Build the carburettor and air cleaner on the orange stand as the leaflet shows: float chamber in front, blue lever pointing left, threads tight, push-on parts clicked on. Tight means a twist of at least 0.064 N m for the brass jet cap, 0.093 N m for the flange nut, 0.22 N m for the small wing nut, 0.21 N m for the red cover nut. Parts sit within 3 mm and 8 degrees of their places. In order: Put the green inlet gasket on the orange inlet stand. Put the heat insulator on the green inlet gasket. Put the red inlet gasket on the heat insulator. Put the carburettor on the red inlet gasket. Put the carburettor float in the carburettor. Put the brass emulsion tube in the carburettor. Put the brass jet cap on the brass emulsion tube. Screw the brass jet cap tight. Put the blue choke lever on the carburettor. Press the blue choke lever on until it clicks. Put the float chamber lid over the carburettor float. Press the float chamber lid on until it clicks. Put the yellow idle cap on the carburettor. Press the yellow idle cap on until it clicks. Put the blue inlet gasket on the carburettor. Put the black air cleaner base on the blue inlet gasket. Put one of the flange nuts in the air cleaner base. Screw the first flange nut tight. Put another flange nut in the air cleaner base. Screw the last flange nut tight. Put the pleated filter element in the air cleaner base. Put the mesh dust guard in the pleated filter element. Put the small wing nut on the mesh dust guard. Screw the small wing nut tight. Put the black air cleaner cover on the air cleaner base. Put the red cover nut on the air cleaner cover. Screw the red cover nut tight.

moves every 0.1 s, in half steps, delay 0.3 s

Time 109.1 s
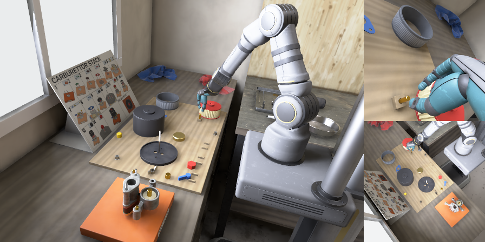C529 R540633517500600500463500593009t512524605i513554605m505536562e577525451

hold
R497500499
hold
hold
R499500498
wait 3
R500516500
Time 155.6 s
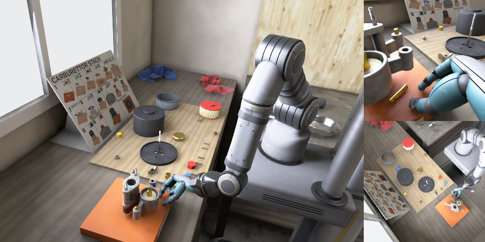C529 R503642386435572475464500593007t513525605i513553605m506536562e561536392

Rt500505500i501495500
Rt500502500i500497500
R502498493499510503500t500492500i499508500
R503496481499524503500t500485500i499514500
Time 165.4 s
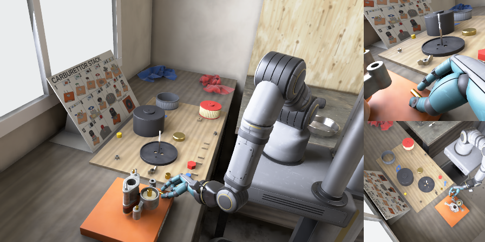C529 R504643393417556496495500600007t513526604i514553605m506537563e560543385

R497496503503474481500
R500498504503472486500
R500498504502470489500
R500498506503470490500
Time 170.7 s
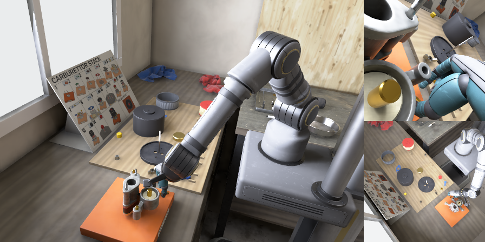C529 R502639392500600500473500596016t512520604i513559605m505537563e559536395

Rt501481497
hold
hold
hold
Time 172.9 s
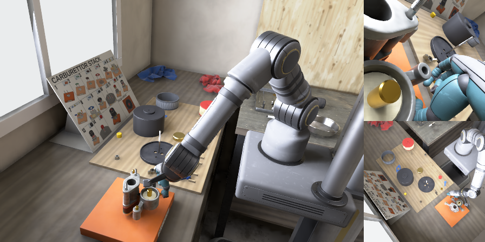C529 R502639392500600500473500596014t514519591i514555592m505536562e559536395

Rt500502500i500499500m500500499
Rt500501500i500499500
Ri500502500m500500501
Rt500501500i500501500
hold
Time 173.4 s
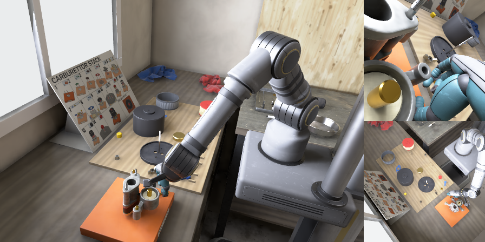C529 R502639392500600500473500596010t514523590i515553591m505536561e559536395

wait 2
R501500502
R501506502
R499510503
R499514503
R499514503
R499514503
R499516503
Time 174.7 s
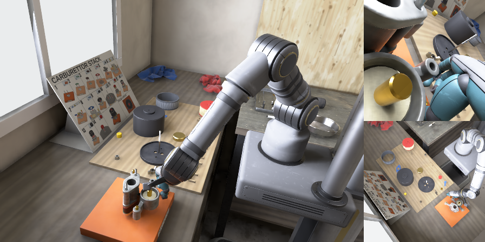C529 R502642392500600500473500596009t514524591i515555591m505536562e558538394

R501514502
R501512502e498508490
R499510503e501506491
hold
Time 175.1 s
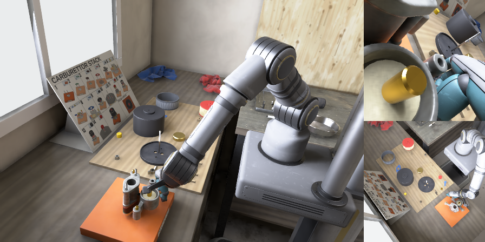C529 R502645392500600500473500596009t514524591i515555591m505536562e557539393

R499498503
Ri499500501
hold
hold
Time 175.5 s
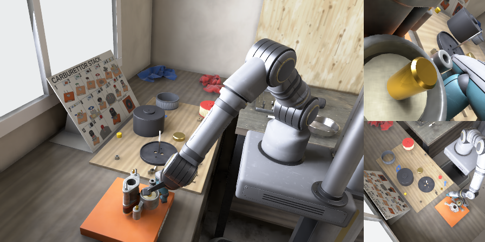C529 R502646392500600500473500596009t514524590i515555591m506536562e556540392

R501500502i499501501
hold
Rt500505500i500495500
hold
hold
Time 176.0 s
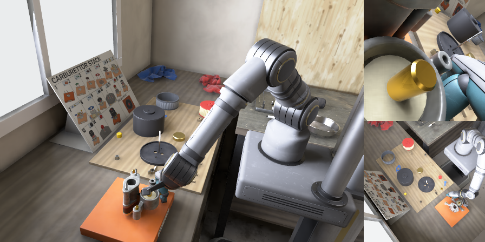C529 R502646392500600500473500596009t514524590i515555592m506536562e557540392

R500500500i501495500
Ri501495500
Rt500499500i500494500
Rt500496500i500494500
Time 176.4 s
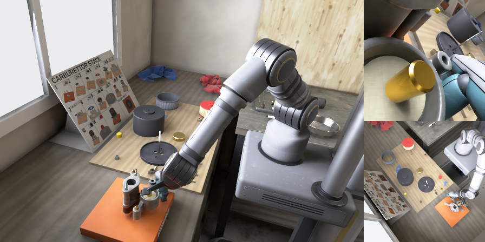C529 R502646392500600500473500596004t514528591i515553592m506536561e557540392

Ri500494499
hold
Ri501493499
hold
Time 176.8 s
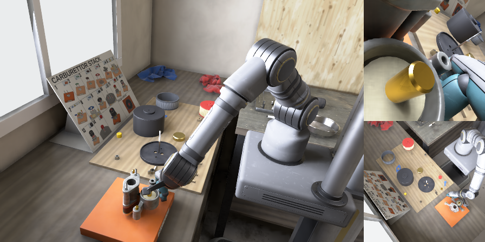C529 R501646392500600500473500596004t514527591i515551593m506535561e557540392

hold
Ri500494499
R500500500t501502499i500497498
Rt501505498i501495497m499501499
Rm499500498
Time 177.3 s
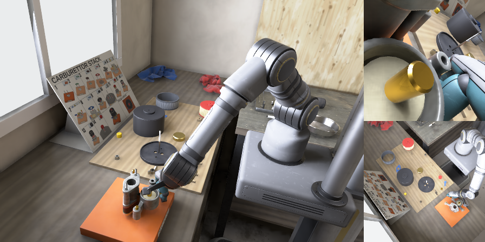C529 R502646392500600500473500596004t514525590i516548593m506535561e557540392

Rm500500497
Ri500497499
R501500502t500503499m500500497
hold
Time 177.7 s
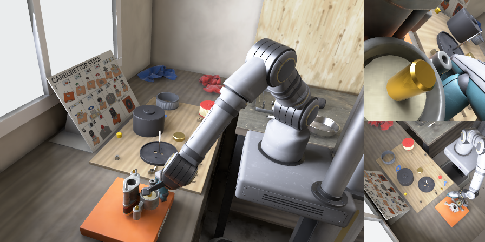C529 R502646392500600500473500596000t515528589i516544591m505536560e557540392

R501502502t500504499i500497499m500500498
Rm500501498
R499502503
R499502503i500497499
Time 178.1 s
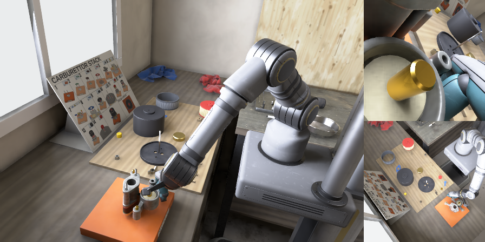C529 R502646392500600500473500596000t515529589i516543591m505536557e557540392

Rt501506498m499501499
Ri501496498
hold
R499502503
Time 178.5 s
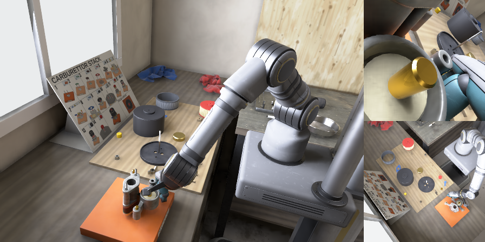C529 R502646392500600500473500596000t514527590i516543591m506537555e557540392

hold
R499500503
hold
hold
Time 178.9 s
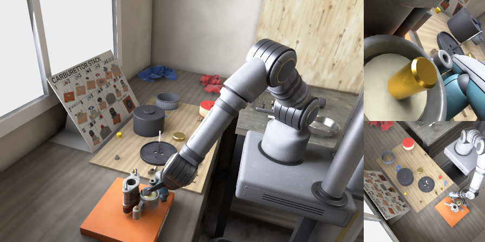C529 R502646392500600500473500596001t514527590i517543591m505538555e557540392

R501496502
R501490502498502501500
R501486502499502503500
R501484504497502508500t500504499
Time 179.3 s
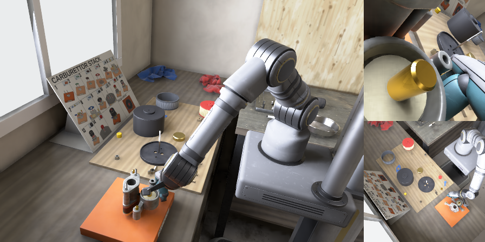C529 R502646392500600500473500596000t515530590i517542591m505538555e557540392

R503486503495500519500
R506488504492500529500
R508488503489500537500
R510490503489500539500
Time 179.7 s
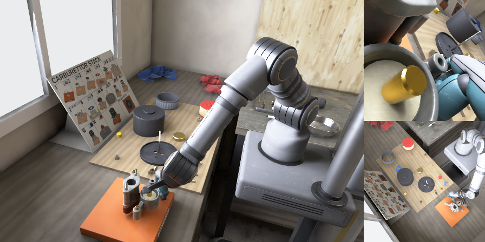C529 R502644392499600499474500596000t515529590i517543592m505538555e557539393

R508490503489500539500
R508492503489500537500
R508494503489500537500
R506496504488500535500
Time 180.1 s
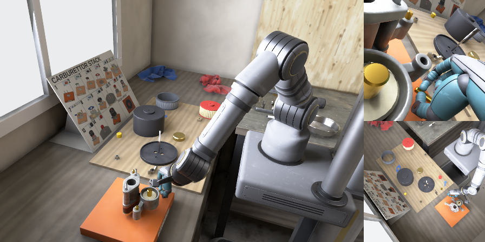C529 R502643392482598495473500596000t514529590i517544592m505538555e563535392

R506496504490500536500e540504465
R503496503490500534500
R503498501492500524500
R501498502
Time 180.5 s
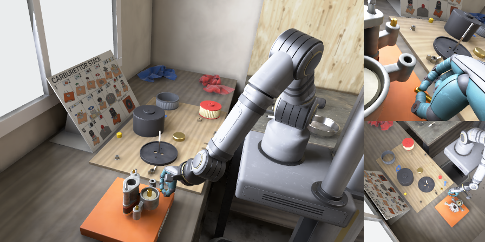C529 R502641392463592489473501596000t514529590i517544592m505538555e568533389

hold
hold
hold
hold
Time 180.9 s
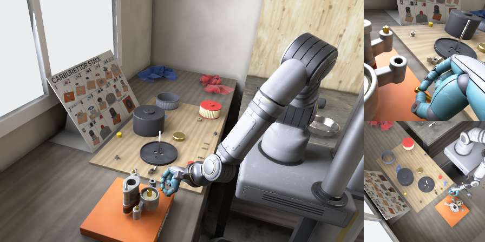C529 R503641392450585485473501596000t514529590i517544592m505538555e573534384

R507486506496500512500
R513474510492502524500
R517462511488502535500
R516460509487502539500
R511460506486502540500e545498483
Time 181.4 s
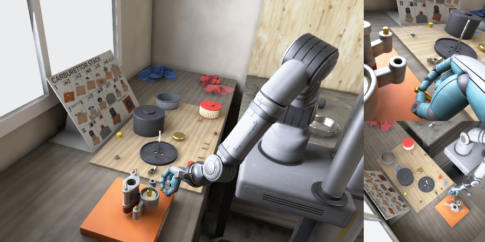C529 R503641392449584485473501596000t514529590i517544592m505538555e574534384

R506462504486502540500
R503464503486502540500
R501466504487502539500
R500468504487502539500
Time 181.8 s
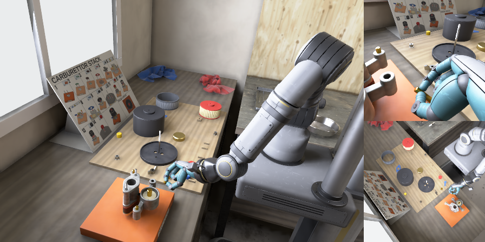C529 R505634393433572481474502596000t514529590i517544592m505538555e580533382

R501470502487502539500
R500472500486502540500
R497474499486504540500
R493472498486504542500
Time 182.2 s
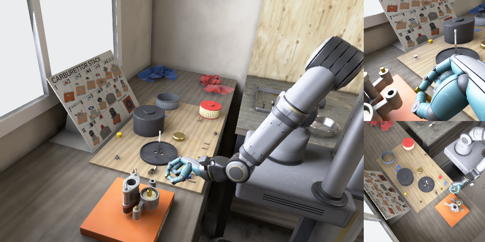C529 R505628393420555477474503597000t514529590i517544592m505538555e585534379

R487472494486504542500
R482474492486504542500
R479480489487504539500
R479488489488504535500e499552464
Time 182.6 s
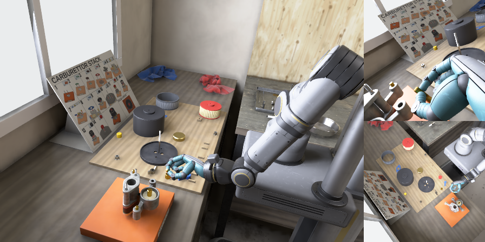C529 R504624393410535475475505597000t514529590i517544592m505538555e586538375

R476494488489504532500
R474498489489502528500
R471500488492502524500
R470504488493502520500
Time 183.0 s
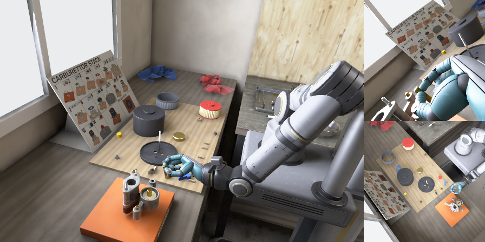C529 R501619391404513475476506597000t514529590i517544592m505538555e586545370

R470506488493502516500
R477506492495502510500
hold
R494500500499500503500
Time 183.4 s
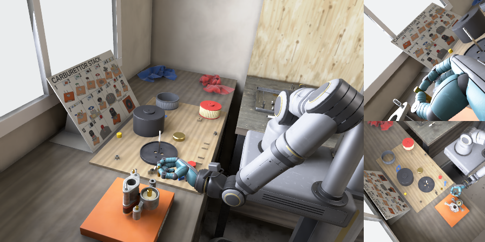C529 R497619389403498476476507597000t514529590i517544592m505538555e585552366

hold
hold
hold
R501504502
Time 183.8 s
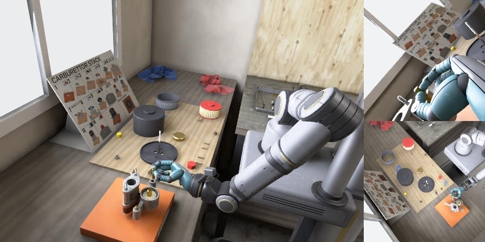C529 R494620388403493477477508597000t514529590i517544592m505538554e583555365

R501508502
R499510503
R499508503
R500506504
hold
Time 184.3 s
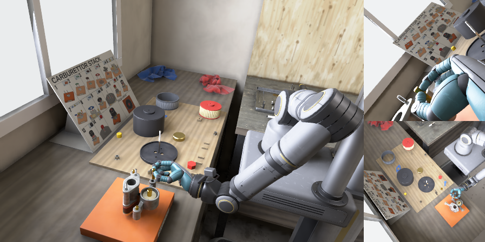C529 R494620388403493477477508597000t514529590i517544592m505538555e583556365

hold
hold
R499502503
hold
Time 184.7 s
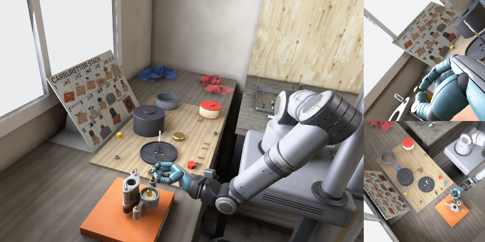C529 R494621388403493477477508597000t514529590i517544592m505538555e583557364

R498504501
R498504501
hold
R499502503
hold
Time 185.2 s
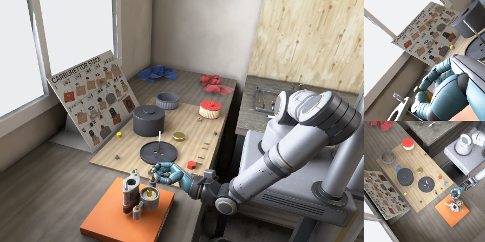C529 R494622388403493477477508597000t514529590i517544592m505538555e582557364

hold
R501502502
R501506502
R501508502
R499510503
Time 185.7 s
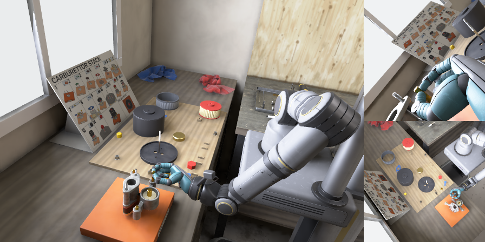C529 R494622388403493477477508597000t514529590i517544592m505538555e582558364

R499510503
R500510504
hold
hold
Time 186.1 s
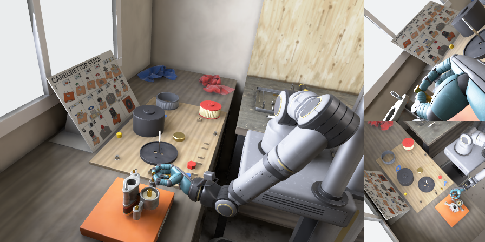C529 R494623388403493477477508597000t514529590i517544592m505538555e582559364

hold
hold
Rt501502499i500497498
Rt500501500i500499500
